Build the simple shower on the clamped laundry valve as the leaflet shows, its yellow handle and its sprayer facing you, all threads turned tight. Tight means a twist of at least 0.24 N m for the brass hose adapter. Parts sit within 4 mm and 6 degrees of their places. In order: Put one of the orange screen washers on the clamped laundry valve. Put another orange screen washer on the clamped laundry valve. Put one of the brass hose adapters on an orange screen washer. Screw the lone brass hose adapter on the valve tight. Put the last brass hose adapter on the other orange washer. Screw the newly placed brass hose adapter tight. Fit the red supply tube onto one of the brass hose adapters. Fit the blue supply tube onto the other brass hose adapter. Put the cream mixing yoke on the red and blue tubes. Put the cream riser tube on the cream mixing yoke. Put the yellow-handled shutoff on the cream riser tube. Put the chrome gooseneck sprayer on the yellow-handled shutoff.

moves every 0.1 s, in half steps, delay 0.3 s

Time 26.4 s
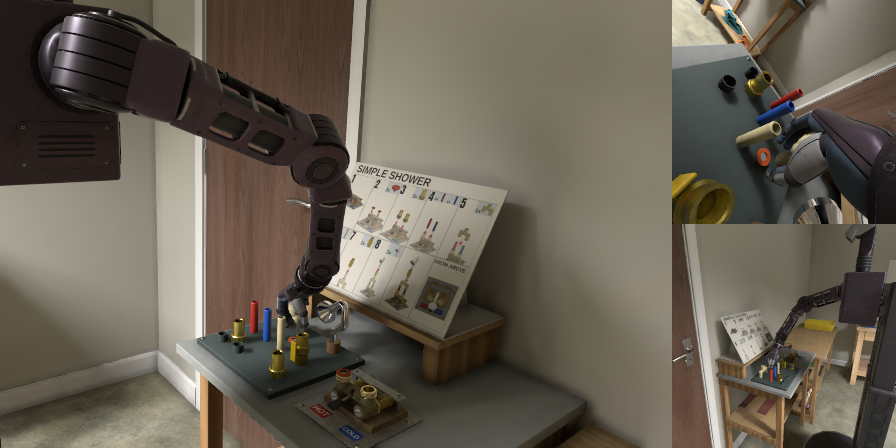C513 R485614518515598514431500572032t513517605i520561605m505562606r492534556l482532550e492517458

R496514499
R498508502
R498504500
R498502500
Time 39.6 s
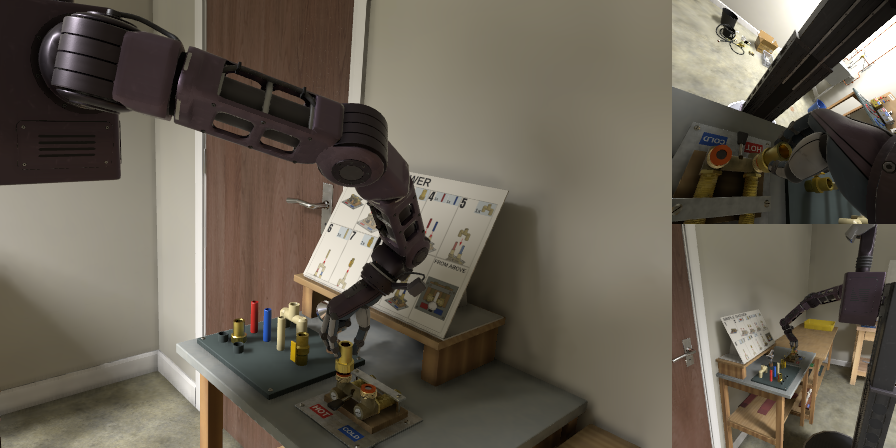C513 R509600465500600500403500476016t513525605i520554606m505553605r491535547l482535543e505512433

R498506500
R498504500500502498500
R498500500500516498500
R498500502500536500500
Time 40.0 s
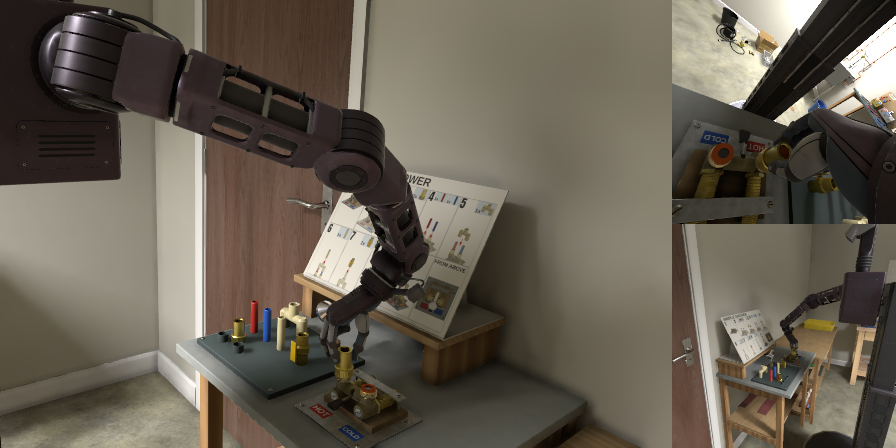C513 R509602465500600500403500476016t513525605i520554606m505553605r492535547l482535543e504514434

R498502502500566500500
R498500502500592500500
R498500500500606500500
R498500500502610500500
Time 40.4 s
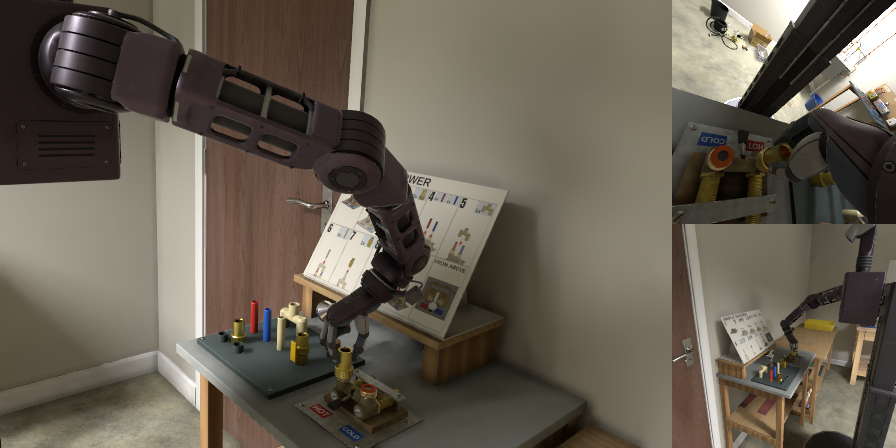C513 R509602465500600500401500486016t512524605i520554606m505553605r492536547l482535543e505514432

R498500500502608498500
R498500502500608498500
R498500502500608500500
R498500502502610500500
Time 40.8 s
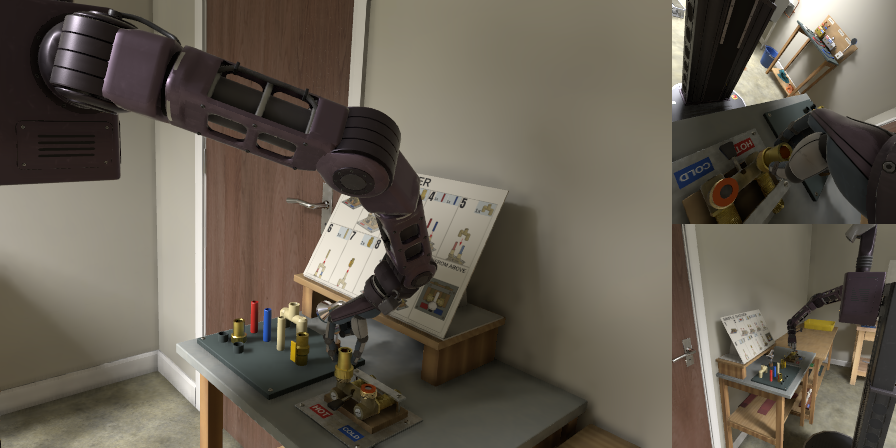C513 R509603465500600499413500550016t511524605i520553606m505553605r492536547l482535543e507512417

R498500502502608500500
R498500502502608498500t505521493m500493497e504478499
R498500502502608498500e499502494
R498500502500608498500e489536478
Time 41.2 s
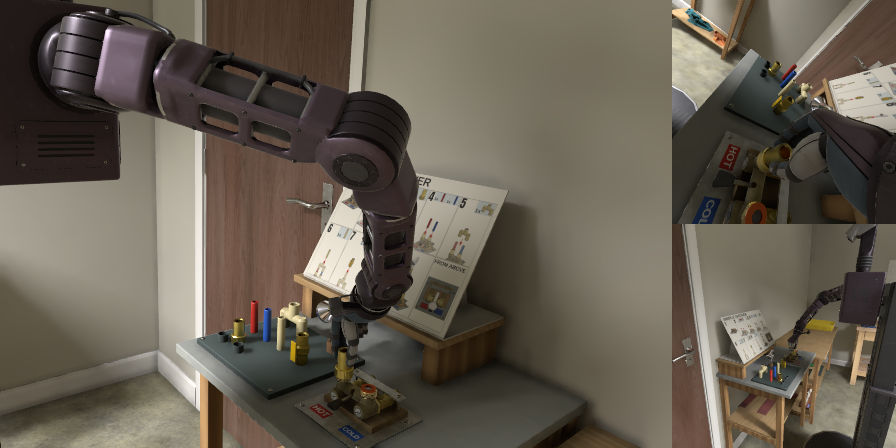C513 R509603465500600499469501595016t511524605i520553606m505553605r492536547l482535543e508507404

R498500500498608500500e482558471
R498500500498606500500
R498502500500608500500
R498500502500608498500e489548543
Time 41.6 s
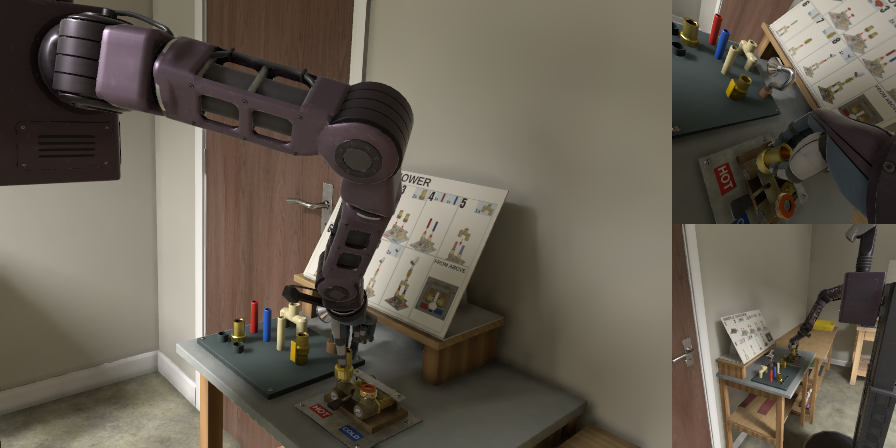C513 R509603466500600501541499591016t510524605i520552606m505553605r492536547l482535543e507507402

R498500502500604498500t506520493e492536562
R495502503500600500500e499516583
R493502503500598500500e508476621
R495500503498598500500e507448641
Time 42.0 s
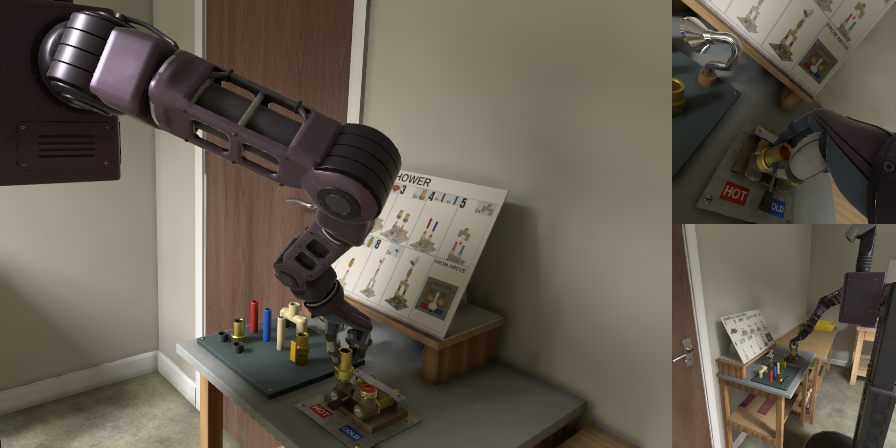C513 R509603465500600500591500541016t511524605i520553606m505553605r492536547l482535543e505518404

R499500504498600498500e496450629
R499500504498606498500e487468597
R500498502500582498500e487488561
R500498502500546500500
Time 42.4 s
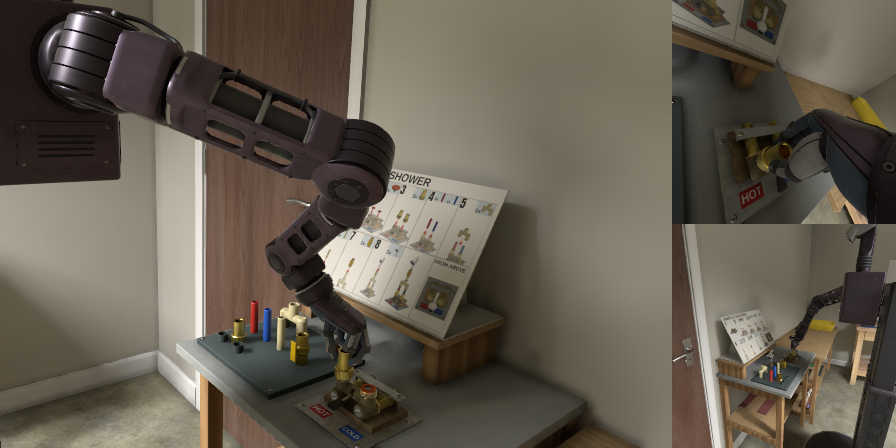C513 R509603465500600500597500475016t513525605i520555606m505553605r492536547l482535543e506515425

R500500502
hold
hold
R497500504500498500500t502514496i499491497m500495498
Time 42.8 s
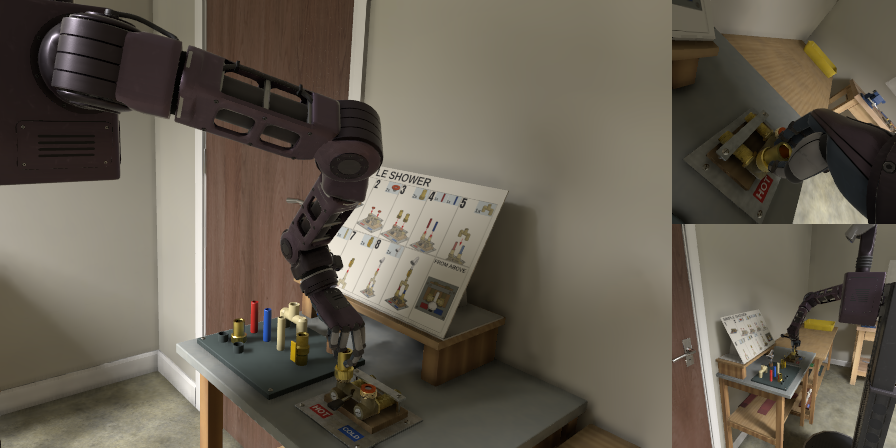C513 R509603465501600500570499429016t513524605i520554606m505553605r492536547l482535543e504511438

R497500504500494500500t501504499i500497499m500499499
R498498502500482500500t500499500i500501500m500501500
R498498502500462500500t500496500i499503500m500503500
R498500502500432500500t500495500i499506500m500505500e507480493
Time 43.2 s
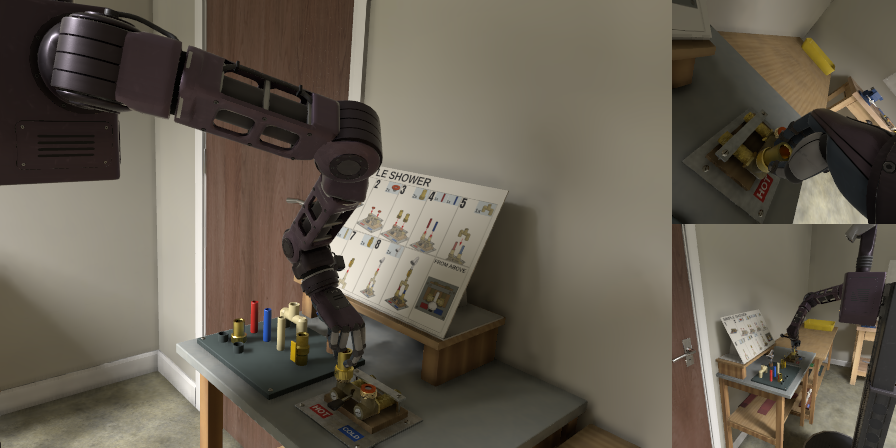C513 R509603465501600500570499428016t513524605i520554606m505553605r492536547l482535543e504511438

R498500502500404502500t500493500i499509499m500509500r500498502l500499503e513486466
R496500499500388502500t500496500i500506499r500498505e518504424
R496498499500386502500i500502499m500503500r500499504l500498505e518518385
R498498498500386500500e510522372
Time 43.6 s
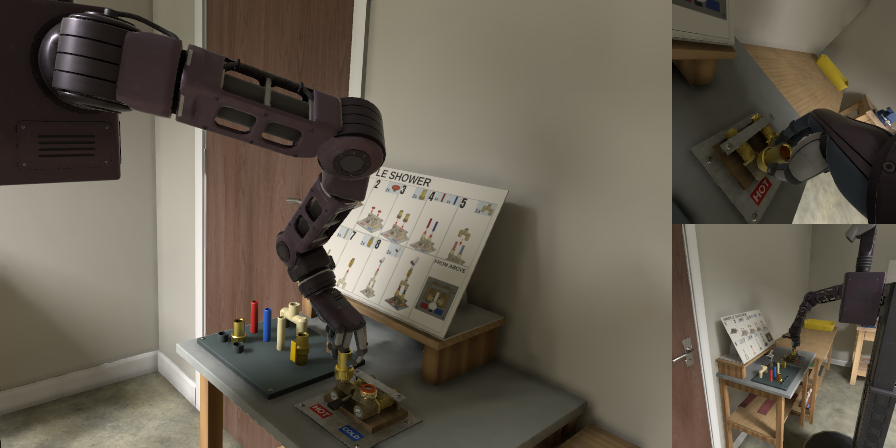C513 R509603466501600500585499447024t513521605i520558606m505557605r492536547l482535543e505509437

R500498498500384500500i500499500r500500502l500500502e500518366
R500498500502384500500l501500501e493510375
R500498500502386500500r500500502l501500501e490500397
R500498500502386498500r500500502
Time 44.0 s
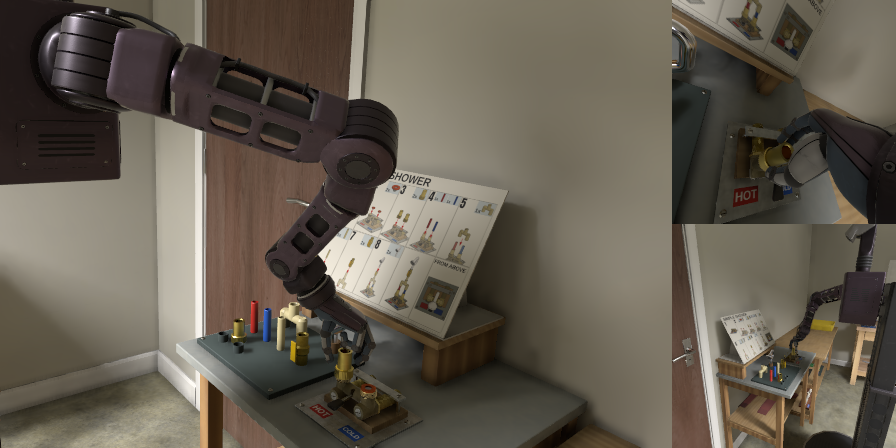C513 R509603466499600499598501520033t513517605i519563605m505563605r492534552l482533548e507511419

R500498500502386500500l500500501
R500498502500384500500r500500502l500500501
R502498502500384500500
R502498502500386502500
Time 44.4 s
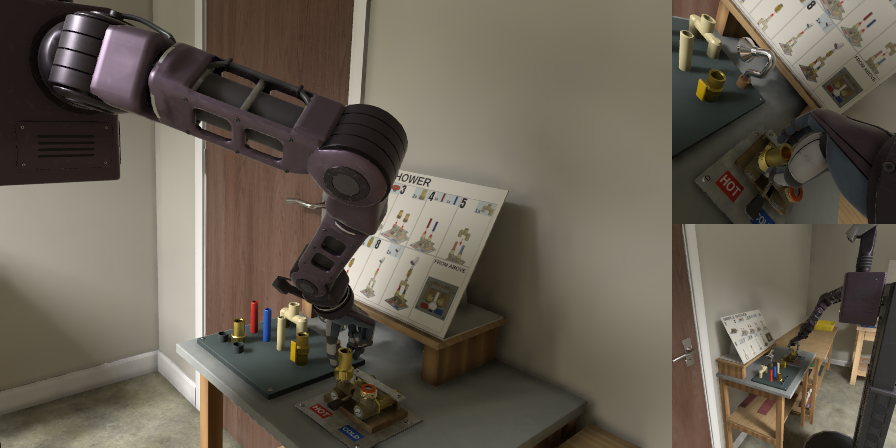C513 R509603466500600499555500583033t513517605i519562605m505562605r492534554l482533549e506511400

R500498502500386502500e503506545
R498498502500386502500e496532538
R496500497498386500500
R496500497496386499500
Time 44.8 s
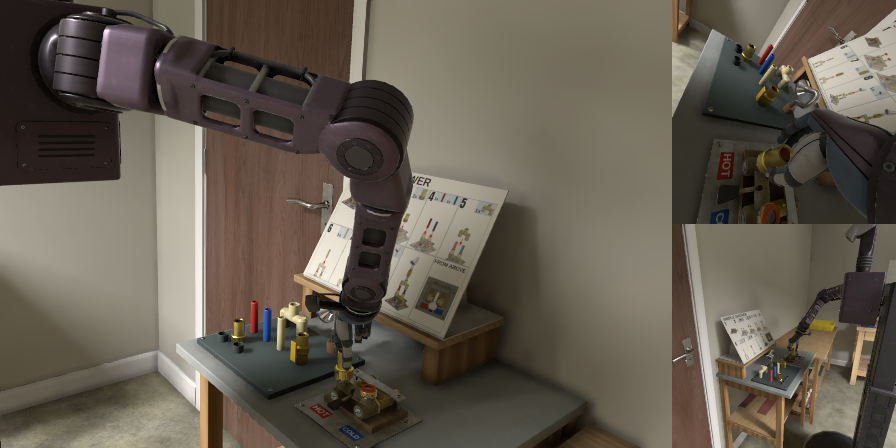C513 R509603466501600500480500598033t513517605i519562605m505562605r492534555l482533550e508505406

R496498501498394500500e490526575
R495498503498428502500
hold
R496498499500494500500
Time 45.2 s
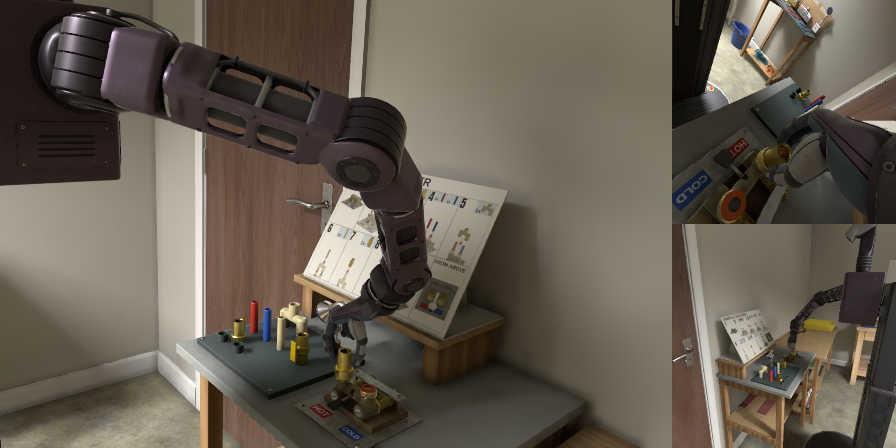C513 R509603465501600500417501556033t513517605i519562605m505562605r492534556l482533550e508510416

hold
R498498500
Rt500506500i501496500m500496500
hold
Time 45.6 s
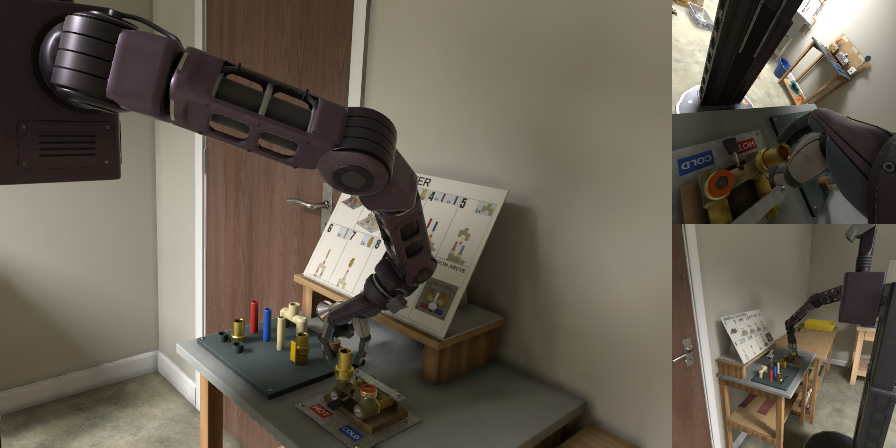C513 R509603466500600500404500527033t513517605i519562605m505562605r492534556l482533550e507513423

Ri500496500m500496500
Rt500505500i500495500m500496500
Rt500500499m500496500
Ri500495500m501496500
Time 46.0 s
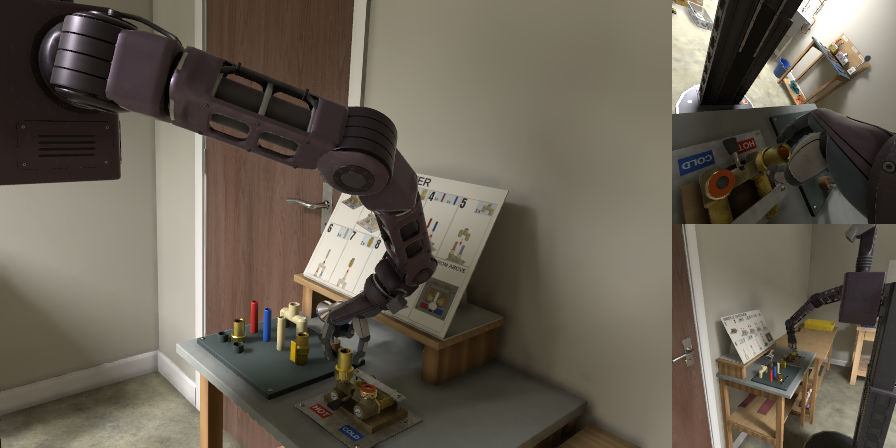C513 R509603466500600500404500527026t513521605i520559605m505559605r492534556l482533550e507513423

Rt500499500i500495500m501496500
Ri499500500m500496500
Ri500501500m500495500
Rt501504499i499497499m500499499
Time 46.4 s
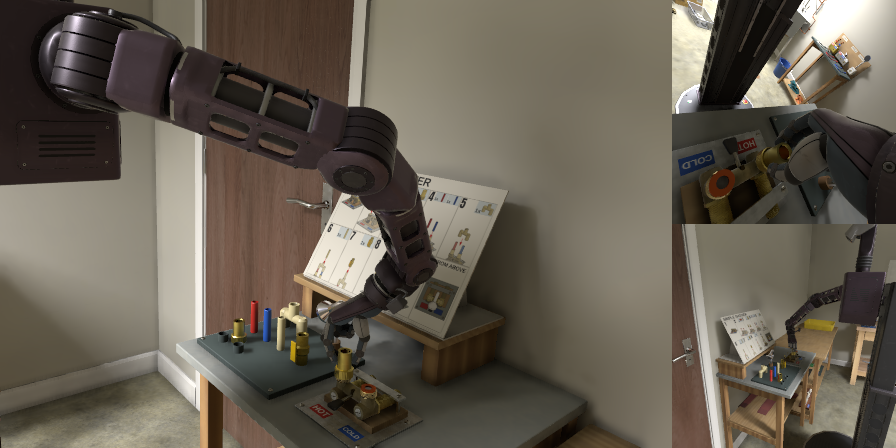C513 R509603466500600500404500527021t513522605i520555605m505555605r492534556l482533550e507513423

Rt501511497i499493498m500496498r500500498l500500498
Rt501516495i499490497m499494496
R498498500500522500500t501512497i499492498m499494498r500500497l501500498
R498498498500560500500l501501498
R498498498500592500500r500500498
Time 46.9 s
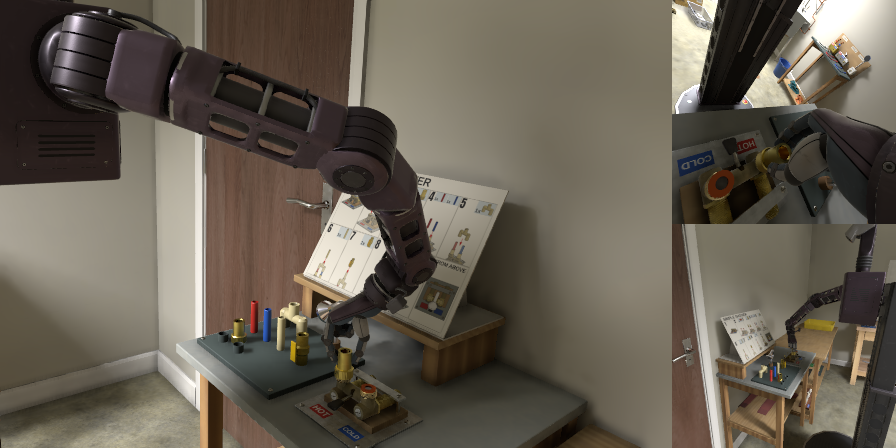C513 R509603466500600500404500527018t512522604i520554605m506552605r492534555l482533549e507513423

R498498498500606500500t503512497i498492498m500495498r500500498l500500498
R498498498500610500500t504514496i498491497m500494497r500500498l500500498
R498498498500610498500t504515496i498490497m500493497r500500498
R496498497502608498500t505516495i499489496r500500498l500500498
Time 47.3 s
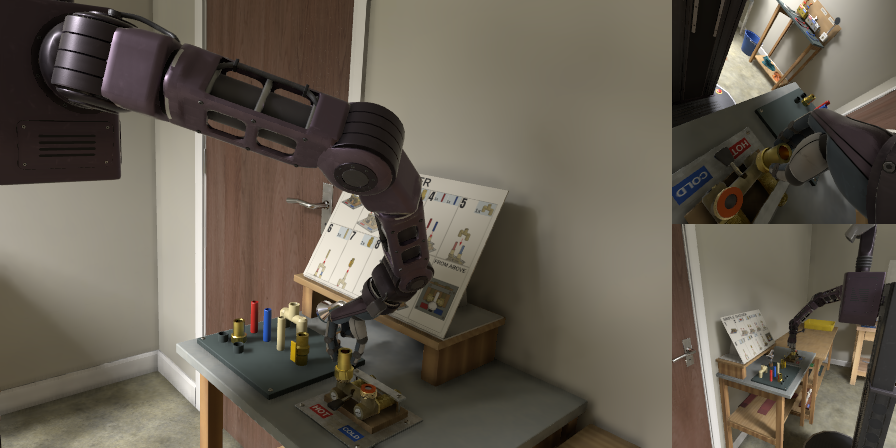C513 R509603466500600499424500564017t511523604i520553605m505552605r492534552l483534547e507511415

R496498499502608498500r500500498
R496498499502610500500m500493497r500501498l500501498
R496498499502610500500e496512487
R494498499500608500500e485548467
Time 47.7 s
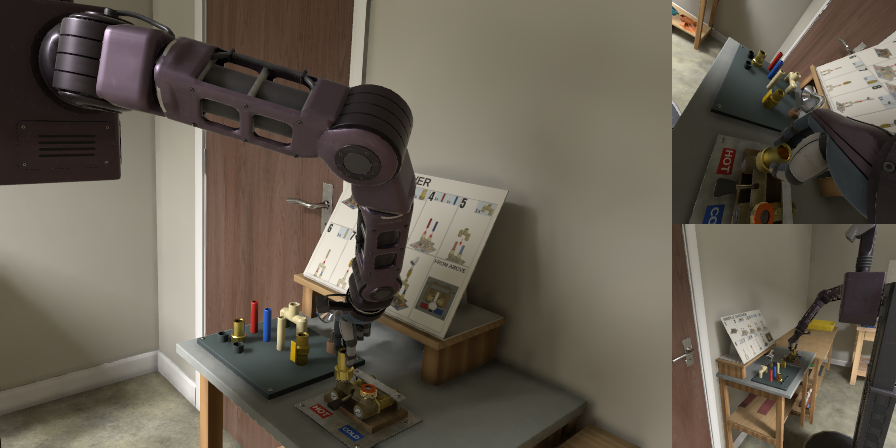C513 R509603465501600500486500599016t511523604i520553605m505552605r492534550l482533545e508506404

R494498497498608500500
R494498497498608500500t506517495r499501499l500501500
R494498499500610500500
R494498501500606500500e492542551
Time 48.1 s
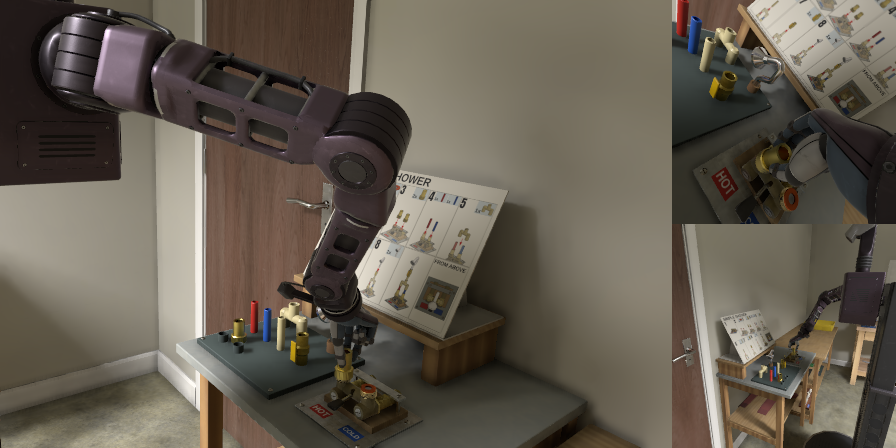C513 R510603465500600501557499582016t511523604i521552605m505551605r492535548l482534543e507508402

R494498501500600500500e492534562
R491500505500598500500e503498600
R491500505498602500500e509458639
R495498503498606498500i497488496r500501500e503442648
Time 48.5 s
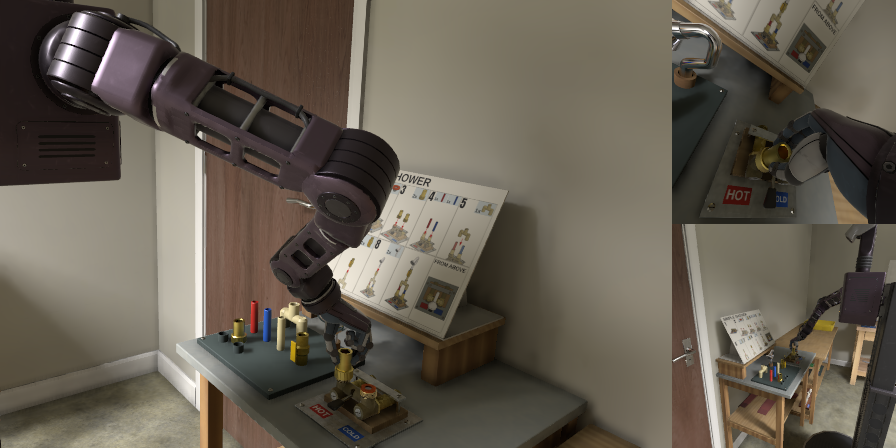C513 R509603465500600500597500525016t512523604i521553605m505551605r491535547l482535543e505518406

R497496504498608498500e490460620
R497496504498598498500e486476579
R497496504500560500500
R499498504500524500500
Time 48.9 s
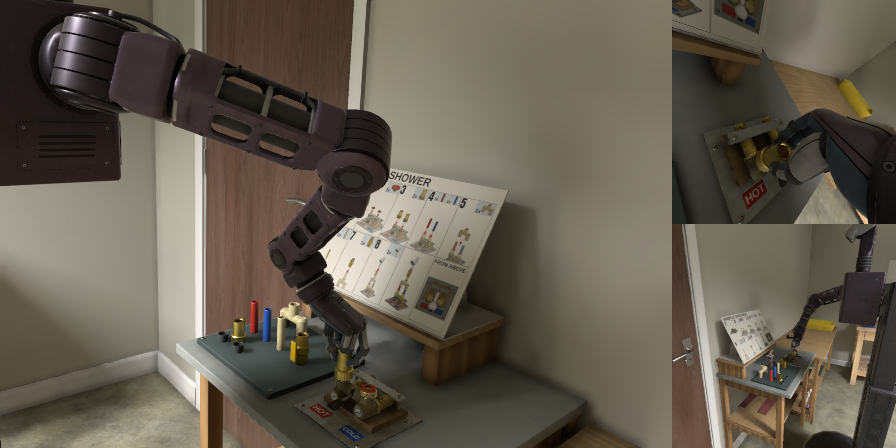C513 R509603465500600500590500457016t512524604i521554605m505551605r491536547l482535543e506514428

hold
hold
Rt504514496i498489497m500495498
R497498504500494500500t502507499i499495499m500498499
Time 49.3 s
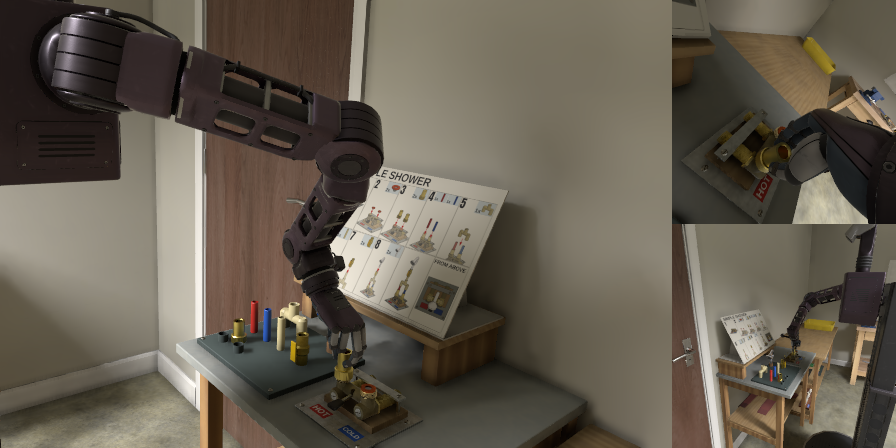C513 R509603465500600500569500428016t512523604i521553605m505551604r491536547l482535543e504511438

R497498504500480500500t500499500i500501500m500501500
R499498504500462500500t500497500i500502500m500502500
R500498502500432500500t500496500i500504500m500504500e507480493
R498500502500404500500t500493500i500507500m500508500r500500501l500500501e514486464
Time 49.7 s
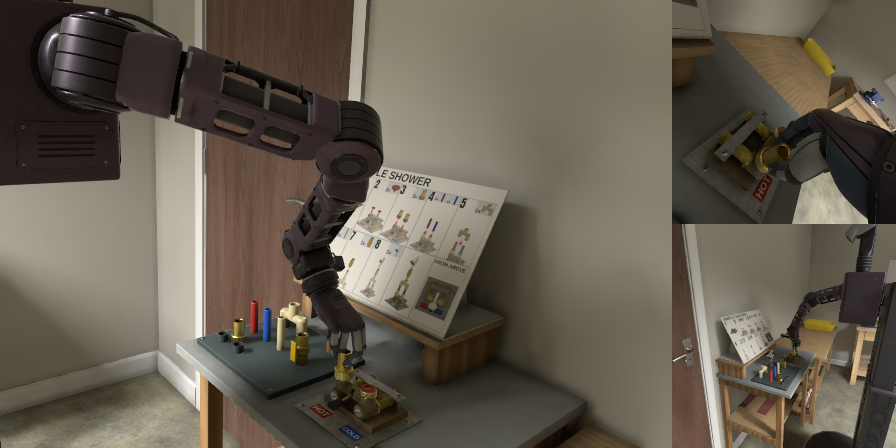C513 R509603465500600500571500430017t512523604i521554606m505552605r491536547l482535543e504511438

R496500499500388502500t500496500m500509500r500498505l500498504e518502422
R496500499500384502500t501498500i499504499m500506500r500499504l500499503e517518387
R498498498500386500500m500502500r500497504l501498504e510520372
R498500498500386500500i499500500r500498503l501499503e500518370
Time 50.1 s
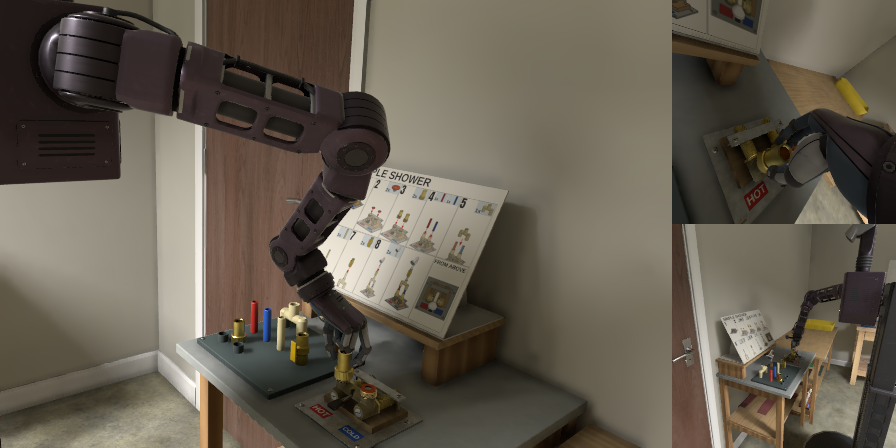C513 R509603466500600499596500472029t512518604i521560606m505558605r491536548l481535544e506508435

R498498500500384500500r500499503e491512375
R498498500502384500500e489500399
R500498500502384498500l500500501
R500500500502384500500r500501501l500500501
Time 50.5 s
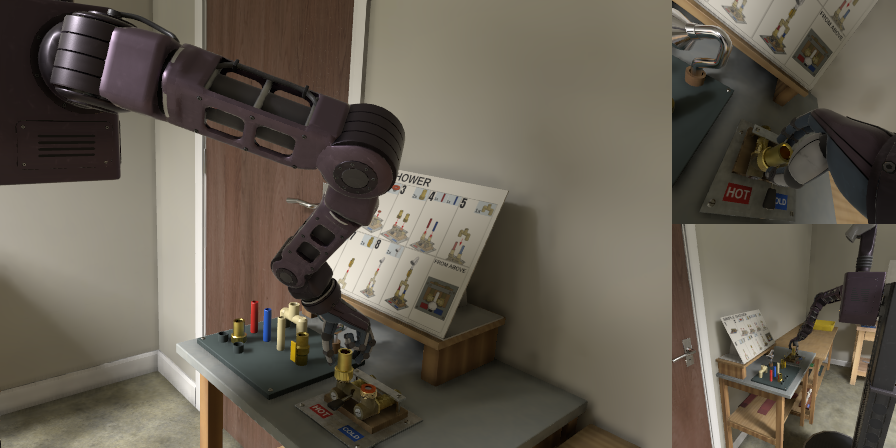C513 R509603465499600499588501548033t513517604i520562605m505562605r491533553l482533548e507512413

R502500502500386500500
R502500502500386502500
R500498502500386502500
R498498502500386502500e503508545
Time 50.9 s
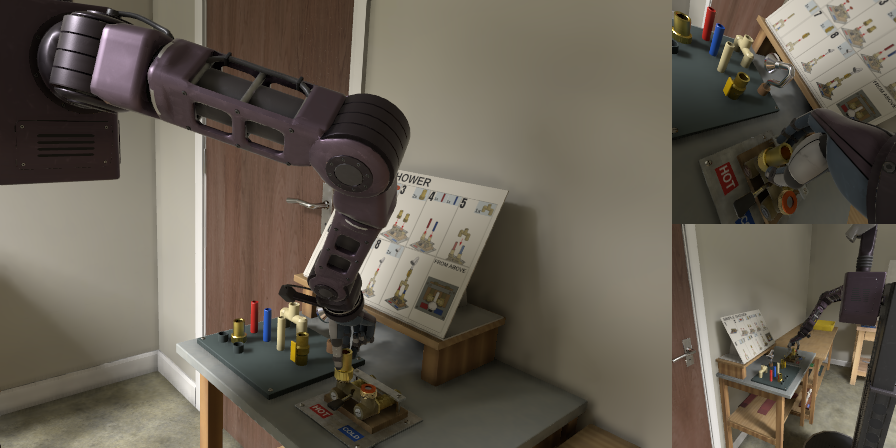C513 R509603465501600500528500596033t513517604i520562605m505562605r491534555l482533550e506509400

R498498502500386500500e496532536
R496500497498386500500
R496500497498386500500
R496498501498392502500
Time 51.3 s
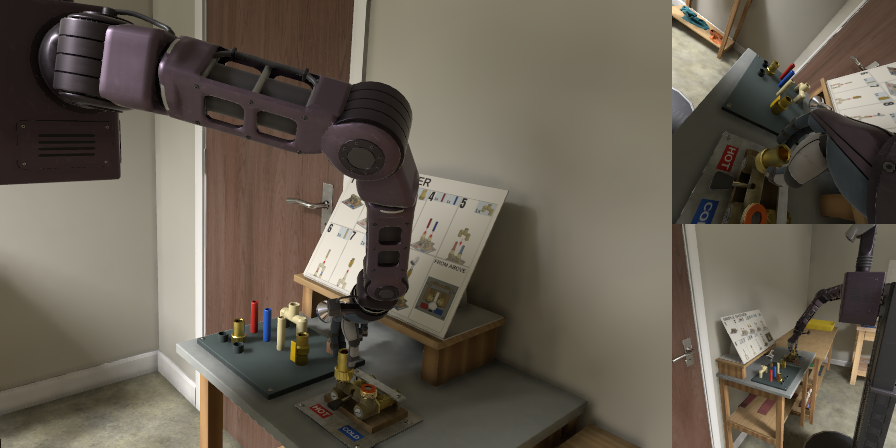C513 R509603466501600501453500588033t513517604i520562605m505562605r491534555l482533550e508506408

R495498503498428502500
R496498501
hold
hold
